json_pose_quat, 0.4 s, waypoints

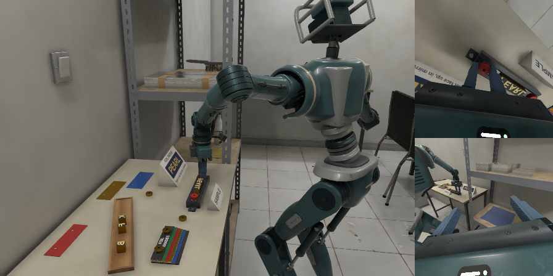R 331 -310 286, 30 95 -7, 93 -28 26, 110. L 254 444 36, 0 1 -100, -88 48 0, 25. Base. Camera -564 1155 534, 71 -64 -31, -67 -74 -1
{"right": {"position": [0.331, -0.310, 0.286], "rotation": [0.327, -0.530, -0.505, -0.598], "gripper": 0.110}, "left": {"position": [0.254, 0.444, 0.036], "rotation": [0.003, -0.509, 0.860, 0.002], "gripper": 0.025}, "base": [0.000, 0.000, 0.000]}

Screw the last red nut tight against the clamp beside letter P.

{"right": {"position": [0.331, -0.311, 0.285]}, "left": {"position": [0.254, 0.440, 0.036], "rotation": [0.001, -0.085, 0.996, 0.000], "gripper": 0.013}}
